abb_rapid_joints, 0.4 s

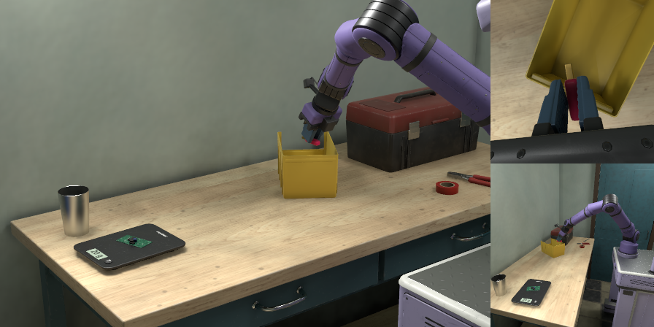R joints 125 -50 117 106 -99 -33 -50, 905 53 179, 53 -2 -85, -2 -100 1, 15. Camera -726 1382 793, 78 -54 -31, -57 -82 -2
MoveAbsJ [124.5,-50.5,116.9,106.5,-99.3,-33.3,-49.6], vmax, fine, tool0;
g_MoveTo 14.9;

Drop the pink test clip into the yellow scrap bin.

MoveAbsJ [135.1,-57.1,119.7,94.7,-97.4,-36.3,-49.1], vmax, fine, tool0;
g_MoveTo 0.0;
